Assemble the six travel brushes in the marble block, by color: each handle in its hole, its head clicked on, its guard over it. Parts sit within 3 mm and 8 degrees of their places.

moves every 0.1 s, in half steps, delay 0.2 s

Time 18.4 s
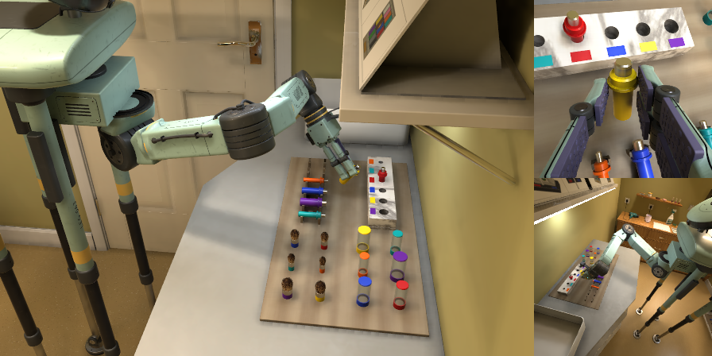C535 R550696531557573462462483409027e487633471

R560504458498496462500
R551506477499498476500
R535504490499500486500
R520502497
hold
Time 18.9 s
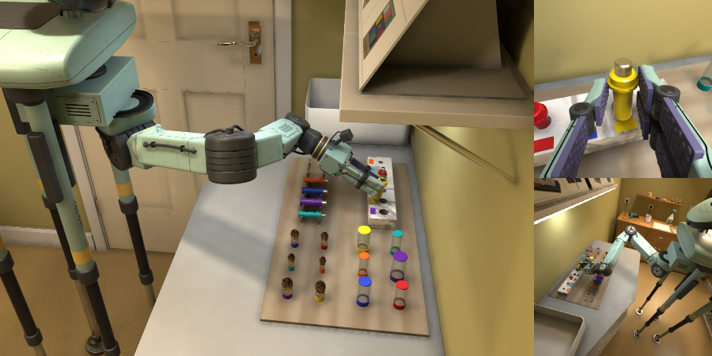C535 R565696516584542464461499408027e481638460

hold
hold
R500504500
R502506500
R502510500
R502512500
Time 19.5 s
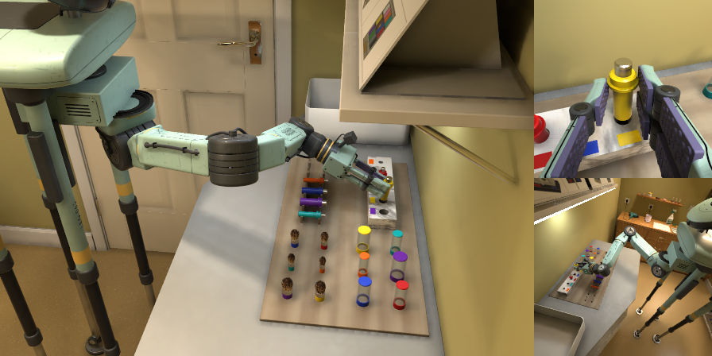C535 R567696516585539464461500408027e481640461

R498512500500498504500
R494510500505494512500e487488491
R492506500509492521500
R490506501512488531500
R492508500512484537500
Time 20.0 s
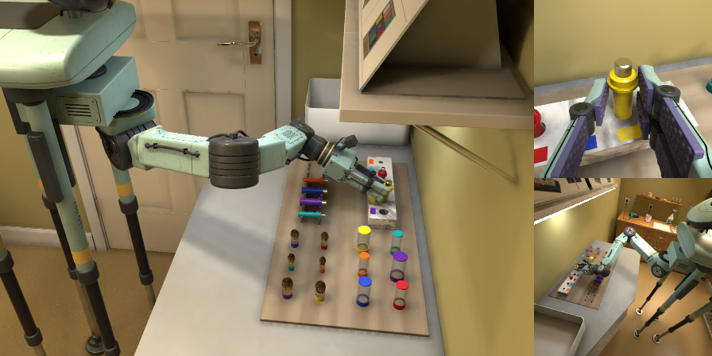C535 R567699516584542466462500407028e481640460

R496508500512484539500
R498506498510484539500
R500506498510484539500
R500506498510484537500
R500504498508486538500
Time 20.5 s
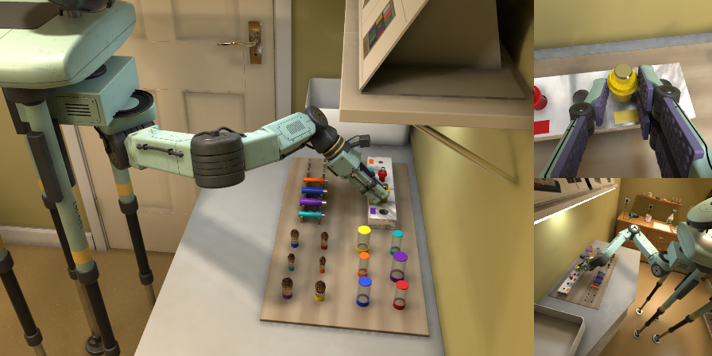C535 R566701516569570481475499403028e474636455

R500502498506488532500
R500502500503494518500
hold
hold
R498500500500500500510
